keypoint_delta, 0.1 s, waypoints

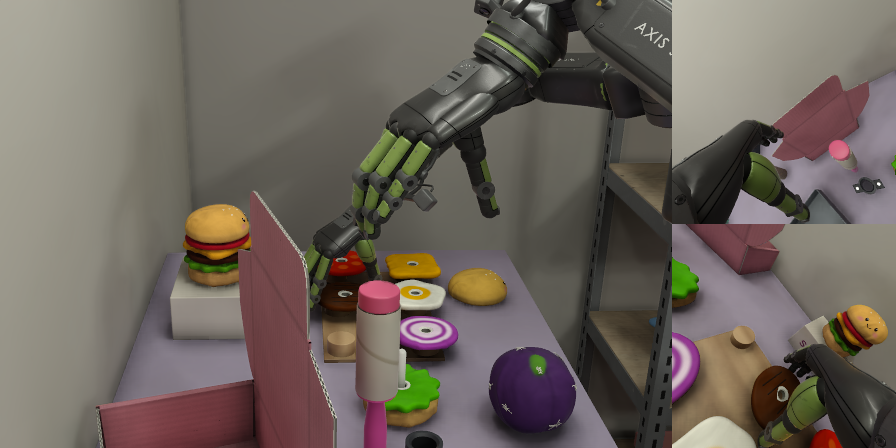R 14 572 1155, 0 100 0, -89 0 -45, 96, tips 15 -14 122, 21 104 125, 4 92 125, -13 91 122, -27 84 110. L 83 260 692, 0 100 0, 97 0 26, 96, tips 15 12 123, 21 -106 124, 4 -106 125, -13 -107 122, -28 -104 102. Base. Camera 611, 0 37 93, 100 -1 0

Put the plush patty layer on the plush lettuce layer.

R500500501500500498500499498t500501500i500500500m500495500r500495500l499502499 L500500500500500500500500500 B500500500
